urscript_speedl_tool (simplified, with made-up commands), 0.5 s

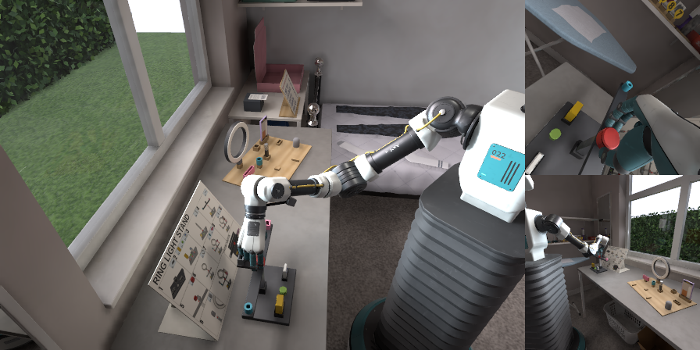R -45 821 617, 0 100 0, -15 0 -99, 31, tips 15 23 124, 24 69 125, 6 70 125, -10 40 66, -22 39 59. Base. Camera 1002, -3 63 78, 100 4 0

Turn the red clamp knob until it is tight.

speedl(in_tool([-0.002, 0.000, 0.001, 0.00, 0.00, 0.44]), a=5)
rq_move(230)
set_thumb([0.009, 0.073, -0.036])
set_index([-0.004, -0.040, -0.013])
set_middle([-0.002, -0.037, -0.015])
set_ring([0.000, 0.000, -0.010])
set_little([0.003, 0.001, -0.009])
set_base([0.000, 0.000, 0.000])
